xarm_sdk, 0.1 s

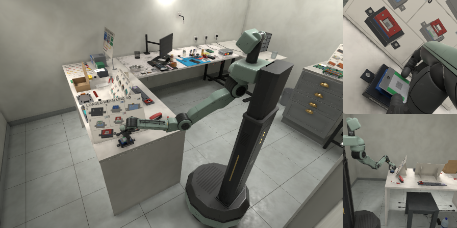R 545 566 36, 0 -4 -100, 98 -20 1, 23, tips 22 26 129, 23 84 130, 8 52 83, -13 49 74. Base. Camera -406 1074 1019, 57 -58 -58, -69 -72 4
arm.set_servo_cartesian([544.9, 566.0, 35.8, 179.7, 2.2, 78.5])
arm.set_gripper_position(170)
arm.move_thumb(22.4, 26.2, 128.6)
arm.move_index(22.9, 84.5, 129.8)
arm.move_middle(7.9, 52.4, 83.1)
arm.move_ring(-13.4, 49.4, 73.7)
base.move(0.0, 0.0, 0.0)

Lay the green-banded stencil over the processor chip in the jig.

arm.set_servo_cartesian([545.0, 566.2, 33.6, 179.6, 2.1, 78.5])
arm.set_gripper_position(145)
arm.move_thumb(22.4, 28.1, 127.7)
arm.move_index(23.3, 81.3, 128.7)
arm.move_middle(7.9, 52.4, 83.5)
arm.move_ring(-13.4, 48.9, 74.4)
base.move(-0.1, 0.0, 0.0)
